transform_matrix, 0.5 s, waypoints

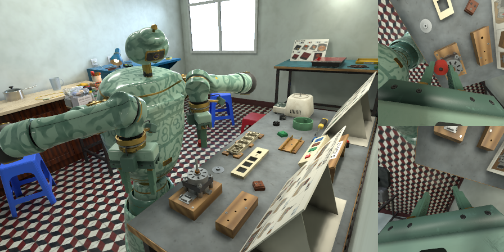R 427 -338 209, 0 -1 -100, 87 50 0, 56. L 391 -28 196, 0 2 -100, 80 -60 -1, 31. Base. Camera 865 -620 581, -62 69 -39, 76 64 -8
right matrix: -0.498 0.867 0.003 0.427 0.867 0.498 -0.012 -0.338 -0.011 -0.004 -1.000 0.209; gripper: 0.056
left matrix: 0.601 0.799 0.000 0.391 0.799 -0.601 0.019 -0.028 0.015 -0.011 -1.000 0.196; gripper: 0.031
base: 0.000 0.000 0.000

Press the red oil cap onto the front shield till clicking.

right matrix: -0.499 0.867 0.003 0.428 0.867 0.499 -0.010 -0.338 -0.010 -0.002 -1.000 0.209
left matrix: 0.599 0.801 0.004 0.398 0.801 -0.599 0.004 -0.110 0.006 0.001 -1.000 0.208; gripper: 0.021
